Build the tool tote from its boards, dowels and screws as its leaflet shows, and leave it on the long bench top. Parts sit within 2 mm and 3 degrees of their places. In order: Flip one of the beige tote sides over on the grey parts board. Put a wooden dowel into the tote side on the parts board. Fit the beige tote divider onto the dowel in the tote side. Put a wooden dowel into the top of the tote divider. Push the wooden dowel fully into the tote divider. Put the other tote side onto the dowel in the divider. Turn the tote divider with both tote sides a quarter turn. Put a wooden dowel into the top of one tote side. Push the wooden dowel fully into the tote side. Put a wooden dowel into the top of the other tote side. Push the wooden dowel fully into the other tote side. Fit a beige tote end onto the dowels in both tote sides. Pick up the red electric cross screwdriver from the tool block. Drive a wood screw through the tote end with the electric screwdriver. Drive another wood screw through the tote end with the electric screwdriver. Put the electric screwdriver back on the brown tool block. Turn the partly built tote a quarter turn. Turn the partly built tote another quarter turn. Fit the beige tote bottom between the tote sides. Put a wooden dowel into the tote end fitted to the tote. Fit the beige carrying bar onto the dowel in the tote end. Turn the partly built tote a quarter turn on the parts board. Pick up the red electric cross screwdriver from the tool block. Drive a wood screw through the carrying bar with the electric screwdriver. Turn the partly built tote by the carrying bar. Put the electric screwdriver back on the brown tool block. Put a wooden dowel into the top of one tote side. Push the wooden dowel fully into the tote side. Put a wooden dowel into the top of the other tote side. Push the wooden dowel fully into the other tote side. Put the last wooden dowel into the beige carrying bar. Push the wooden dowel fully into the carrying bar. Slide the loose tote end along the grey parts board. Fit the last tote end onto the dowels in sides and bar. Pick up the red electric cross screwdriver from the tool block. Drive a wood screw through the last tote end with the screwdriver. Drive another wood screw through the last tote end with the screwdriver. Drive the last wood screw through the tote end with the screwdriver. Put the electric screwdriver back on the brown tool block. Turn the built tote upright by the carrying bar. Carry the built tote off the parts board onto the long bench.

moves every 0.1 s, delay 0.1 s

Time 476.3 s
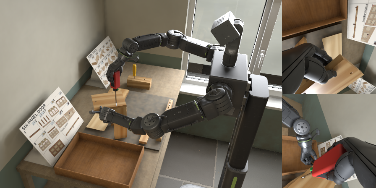C535 R467711580499600495416496445033t498519602i521562605m505568605r487565603l477561592e551675634 L444759575475500597500400500009t513471604i520449605m505449605r492464547l482465543e517716491

R503500499
R502502499 Lt506456468m498525483
R502503499
hold
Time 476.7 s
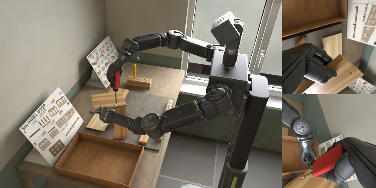C535 R468712580499600495416496446033t498519602i521562605m505568605r487565603l477561592e551675634 L444759575475500597500400500009t513471604i520449605m505449604r492464547l482465543e517716491

R503502500e497500497
Re499499498
hold
hold
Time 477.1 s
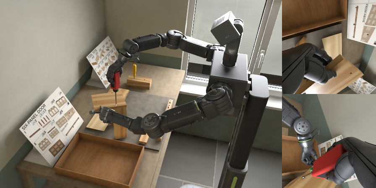C535 R468712580499600495416496446033t498519602i521562605m505568605r487565603l477561592e551675634 L444759575475500597500400500009t513471604i520449605m505449604r492464547l482465543e517716492

hold
hold
hold
R502502500
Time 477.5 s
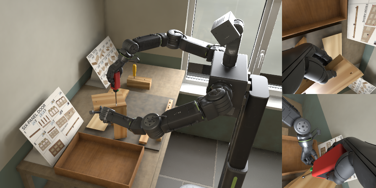C535 R468712579499600495416496445033t498519602i521562605m505568605r487565603l477561592e551675634 L444759575475500597500400500009t513471604i520449605m505449604r492464547l482465543e517716491

R502505500
R502508500
R502510500
R501512501
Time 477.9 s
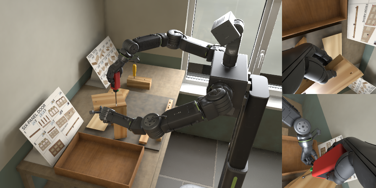C535 R468713579498600495416496445033t497519602i521562605m505568605r487565603l477561592e551675634 L444759575475500597500400500009t513471604i520449605m505449604r492464547l482465543e517716492

R501513501t521548472i496474490m499478494
R501513501
R501514501
hold
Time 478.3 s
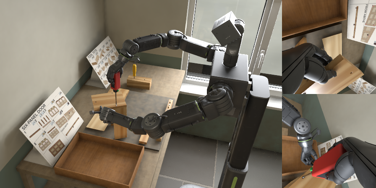C535 R468713579498600495416495445034t499519602i518562605m505568605r487565602l477561592e551676634 L444759575475500597500400500009t513471604i520449605m505449605r492464547l482465543e517716492

hold
R501514501
hold
hold
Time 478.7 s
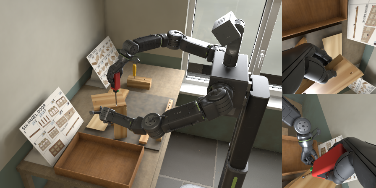C535 R468713579498600495417495445034t499519602i518562605m505567605r487565602l477561592e551676634 L444759575475500597500400500009t513471604i520449605m505449604r492464547l482465543e517716492

R501514501
hold
hold
hold
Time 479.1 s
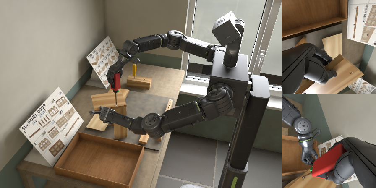C535 R468714579498600495417495445034t499519602i518562605m505567605r487565602l477561592e551676634 L444759575475500597500400500009t513471604i520449605m505449605r492464547l482465543e517716492

R501514502
hold
hold
R501514501
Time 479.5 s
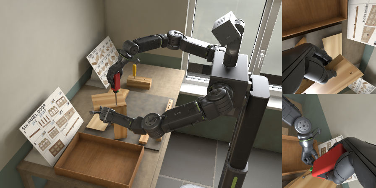C535 R468714579498600495417495445034t499519602i518562605m505567605r487565602l477561592e551676634 L444759575475500597500400500009t513471604i520449605m505449605r492464547l482465543e517716492

hold
hold
R501514501
hold
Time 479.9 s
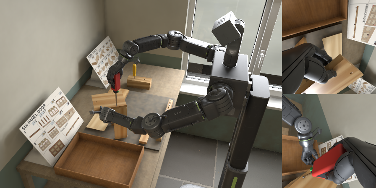C535 R468714579498600494417495445034t499519602i518562605m505567605r487565602l477561592e551677634 L444759575475500597500400500009t513471604i520449605m505449605r492464547l482465543e517716492

hold
R501514501
hold
hold
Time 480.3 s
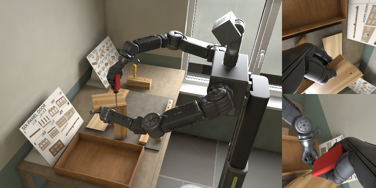C535 R468715579498600494417495445034t499519602i518562605m505567605r487565602l477561592e551677634 L444759575475500597500400500009t513471604i520449605m505449605r492464547l482465543e517716492

R500514501
hold
hold
R501514501
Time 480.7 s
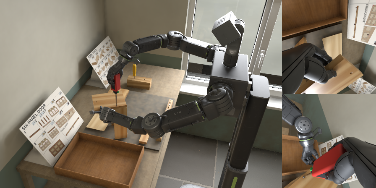C535 R468715579498600494417495445034t499519602i518562605m505567605r487565602l477561592e551677634 L444759575475500597500400500009t513471604i520449605m505449605r492464547l482465543e517716492

hold
hold
R500514501
hold
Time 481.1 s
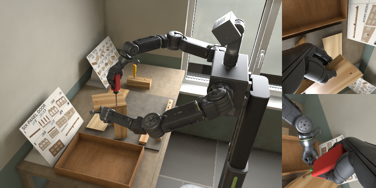C535 R468715579498600494417495445034t499519602i518562605m505567605r487565602l477561592e551677634 L444759575475500597500400500009t513471604i520449605m505449605r492464547l482465543e517716492

R501514501
hold
hold
R500514501
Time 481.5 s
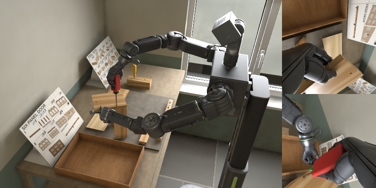C535 R468716579498600494417495444034t499519602i518562605m505567605r487565602l477561592e551677634 L444759575475500597500400500009t513471604i520449605m505449605r492464547l482465543e517716492

hold
R500514501
hold
hold
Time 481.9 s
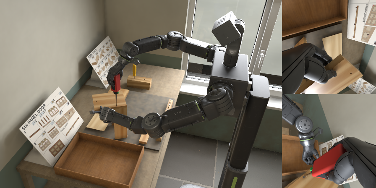C535 R468716579498600494417495444034t499519602i518562605m505567605r487565602l477561592e551678634 L444759575475500597500400500009t513471604i520449605m505449605r492464547l482465543e517716492

R501514502
hold
R501514502
hold
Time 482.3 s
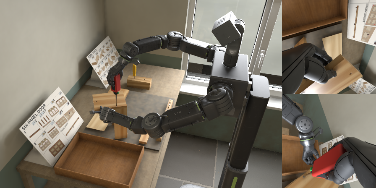C535 R468716579498600494417495444034t499519602i518562605m505568605r487565602l477561592e551678634 L444759575475500597500400500009t513471604i520449605m505449605r492464547l482465543e517716492

R500514501
R500514501
R500514501
hold
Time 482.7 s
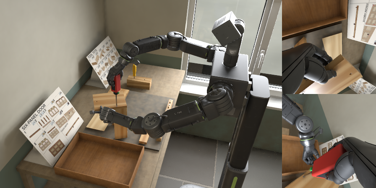C535 R468717579498600494417495444033t498519602i518562605m505568605r488565602l477561592e551678634 L444759575475500597500400500009t513471604i520449605m505449604r492464547l482465543e517716492

R500514502
R500515502
Lt507457469m498526482
hold
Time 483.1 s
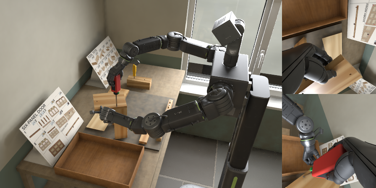C535 R468717579498600493418495443033t498519602i518562605m506568605r488565602l477561592e551678634 L445759575475500597500400500009t513471604i520449605m505449604r492464547l482465543e517716492

hold
R500511502502503499500
R500506502
R500497502
R500487501
R501477500
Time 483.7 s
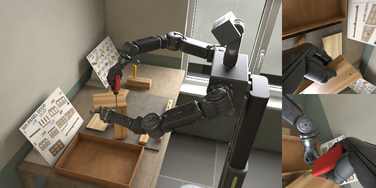C535 R468716580499600494417496444034t499519602i518563605m505568605r487565602l477561592e551678634 L444759575475500597500400500009t513471604i520450605m505449604r492464547l482465543e517717492

R502469498
R504472498
R503479499 Lt505463479i496523489m499520488
R502488499 Lt501486495i499508497m500508496
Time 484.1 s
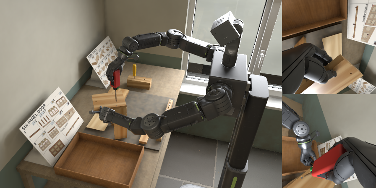C535 R468708579499600495416497445034t499519602i518563605m505568606r487565602l477561592e551674634 L444759575475500597500400500009t513471604i520449605m505449604r492464547l482465543e517716491

Lt500501500i500499500m501500500
Lt500501500i500499500m500499500
Rt518548472i499472490r503491498 Lt500502500i500499500m500499500
Lt500502499i500499499m500499499
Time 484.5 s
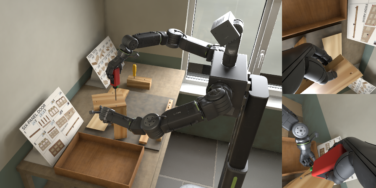C535 R467706579499600495416497446034t499519602i518563605m505568606r487565602l477561592e551673633 L444759575475500597500400500014t513473604i520447606m505447605r492464547l482465543e517716491

Lt500506499i500495499m500495499r500501501l500500501
Lt500511500i500489499m500488500r500502503l500501503
Lt500509501i499490500r500501505
Li500496501m500495501l501502503
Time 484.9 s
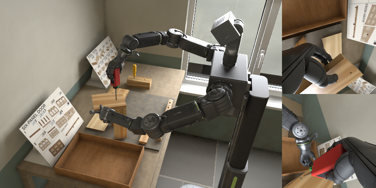C535 R468706579499600495416497446033t500519602i521562605m505568606r487565602l477561592e551673633 L444759575475500597500400500030t513481604i520439605m506438605r492466549l481466545e517716491

L502499499m500501501r500500502l501501503
L503499497m500502500r500500502l501501502
L504499493i500501500
R503498500 L506499487r500500502l500500502
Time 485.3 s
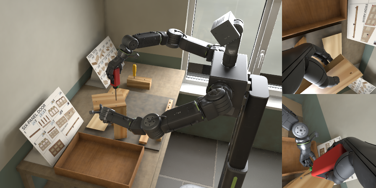C535 R467706579499600495416497445033t500519602i521562605m505568606r487565602l477561592e551673633 L444759574475500597500400500035t513485604i520437606m506437605r492466553l482467548e517716491

L507499482t500499500
Rt517548472r503491498 L508498478r500500502
L508498478
L507498482
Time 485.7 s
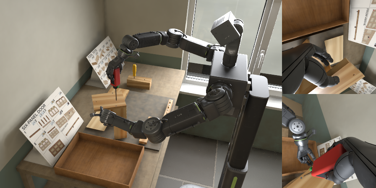C535 R468706579499600495416497446033t499519602i521562605m505568606r488565602l477561592e551673633 L446759568475500597500400500034t513484604i520438606m506437605r492466555l482467550e518717485

L506499487
hold
L503499497
hold
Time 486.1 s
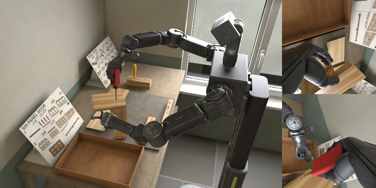C535 R468706579499600495416497446033t499519602i521562605m505568606r488565602l477561592e551673633 L447759564475500597500400500034t513484604i520438606m506437605r492466555l482467550e519717479

hold
L507499499e500497498
L513499497
L524499494
L533499491
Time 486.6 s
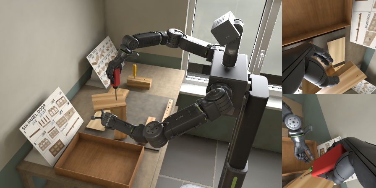C535 R468706579499600495416497445033t499519602i521562605m505568606r488565602l477561592e551673633 L448759564475500597500400500034t513484604i520438606m506437605r492466555l482467550e519716477

L541498489
L546498488
L546499488
L543499489
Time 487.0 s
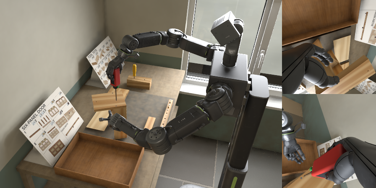C535 R468706579499600495416497445033t499519602i521562605m505568606r488565602l477561592e551673633 L460759560474500597500400500034t513484604i520438606m506437605r492466555l482467550e523715465

Rt516548473m499478494 L534499491
L524499494e505493487
L514499498
hold
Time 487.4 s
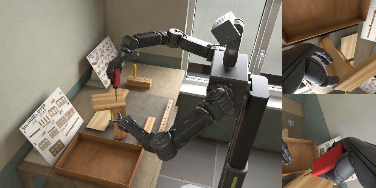C535 R468706579499600495416497445033t499519602i521562605m506568606r488565602l477561592e551673633 L472759556475500597500400500034t513484604i520438606m506437605r492466555l482467550e526712456

L504499501
hold
hold
B501500500
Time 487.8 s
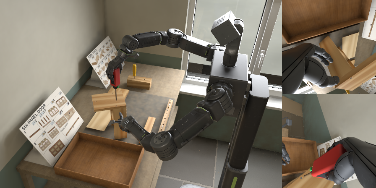C535 R468706579499600495416497445033t498519602i521562605m506568606r488565602l477561592e551673633 L473759556475500597500400500034t513484604i520438606m506437605r492466555l482467550e526711456

B507500500
B517500500
Ri496472489m499479494r504490498 B529500500
B539500500
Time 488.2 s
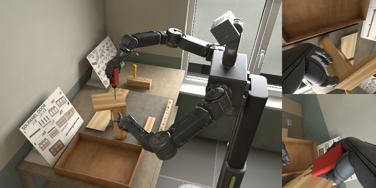C535 R465705580499600495416496445033t498519602i521562605m506567606r488565602l477561592e548673634 L471758557475500597501400500034t513484604i520438606m506437605r492466555l482467550e523711457

B544500500
B543500500
B538500500
B530500500
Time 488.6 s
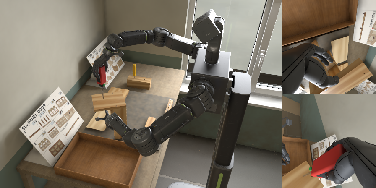C535 R445707586500600495416497446033t499519602i523561605m508567606r489565603l477561592e532673638 L451759563475500597499400500034t513484604i520438606m506437605r492466555l482467550e507711462

B518500500
hold
hold
hold
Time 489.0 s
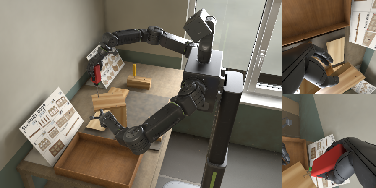C535 R440707587499600495416497445033t499519602i523561605m508567606r489565603l477561592e524672642 L446759564475500597500400500034t513484604i520438606m506437605r492466555l482467550e500711463

Rt518548473i494471489r503491498
hold
hold
hold
